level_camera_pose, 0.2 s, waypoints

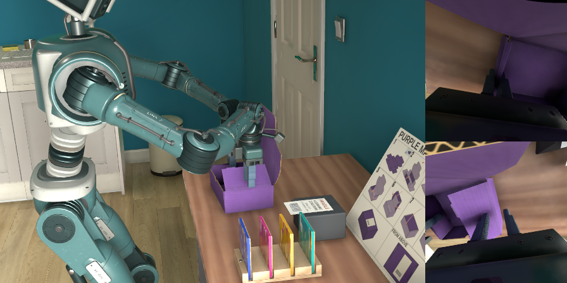R 74 660 1585, -2 99 11, 20 11 -97, 32. L 29 717 1799, -1 100 0, 20 0 -98, 9. Base. Camera 1520, -2 32 95, 100 5 0
R519665646498599511520511403032 L507679700499600500520500402009 B500500500

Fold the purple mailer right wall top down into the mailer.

R518665648499600507520507402055 L507682700499600500520500402000
